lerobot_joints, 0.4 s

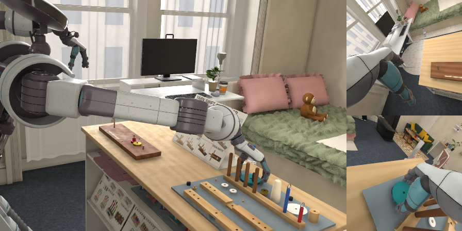R joints 107 36 -106 69 54 -74 102, 914 -358 37, 1 0 -100, 54 -84 1, 83, tips 21 7 153, 33 109 155, 9 110 154. L joints 71 119 -40 130 81 -67 61, 454 576 382, 0 0 -100, -82 -57 0, 119, tips 21 14 152, 30 -130 154, 6 -130 154. Torso joints 485. Base. Camera -233 -1396 755, 54 79 -29, 84 -54 7
{"right_j1.pos": 107.0, "right_j2.pos": 36.4, "right_j3.pos": -105.9, "right_j4.pos": 69.1, "right_j5.pos": 53.6, "right_j6.pos": -74.4, "right_j7.pos": 102.2, "right_grip.pos": 69, "right_thumb_x.pos": 21.2, "right_thumb_y.pos": 6.8, "right_thumb_z.pos": 153.1, "right_index_x.pos": 33.4, "right_index_y.pos": 109.2, "right_index_z.pos": 154.8, "right_middle_x.pos": 9.2, "right_middle_y.pos": 110.2, "right_middle_z.pos": 154.5, "left_j1.pos": 71.1, "left_j2.pos": 118.9, "left_j3.pos": -39.7, "left_j4.pos": 130.0, "left_j5.pos": 80.6, "left_j6.pos": -66.9, "left_j7.pos": 61.1, "left_grip.pos": 100, "left_thumb_x.pos": 21.5, "left_thumb_y.pos": 13.7, "left_thumb_z.pos": 151.9, "left_index_x.pos": 29.9, "left_index_y.pos": -129.7, "left_index_z.pos": 153.6, "left_middle_x.pos": 5.8, "left_middle_y.pos": -130.2, "left_middle_z.pos": 154.5, "t1.pos": 484.6, "forward.pos": 0.0, "left.pos": 0.0, "turn_left.pos": 0.0}

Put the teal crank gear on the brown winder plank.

{"right_j1.pos": 112.3, "right_j2.pos": 38.4, "right_j3.pos": -104.9, "right_j4.pos": 75.2, "right_j5.pos": 56.0, "right_j6.pos": -79.6, "right_j7.pos": 100.6, "right_grip.pos": 57, "right_thumb_x.pos": 21.2, "right_thumb_y.pos": 12.6, "right_thumb_z.pos": 153.2, "right_index_x.pos": 33.0, "right_index_y.pos": 106.5, "right_index_z.pos": 154.9, "right_middle_x.pos": 9.2, "right_middle_y.pos": 106.9, "right_middle_z.pos": 154.4, "left_j1.pos": 71.0, "left_j2.pos": 118.9, "left_j3.pos": -39.7, "left_j4.pos": 130.0, "left_j5.pos": 80.6, "left_j6.pos": -66.9, "left_j7.pos": 61.1, "left_grip.pos": 100, "left_thumb_x.pos": 21.5, "left_thumb_y.pos": 13.7, "left_thumb_z.pos": 151.9, "left_index_x.pos": 29.9, "left_index_y.pos": -129.7, "left_index_z.pos": 153.6, "left_middle_x.pos": 5.8, "left_middle_y.pos": -130.2, "left_middle_z.pos": 154.5, "t1.pos": 484.9, "forward.pos": 0.0, "left.pos": -0.1, "turn_left.pos": 0.0}
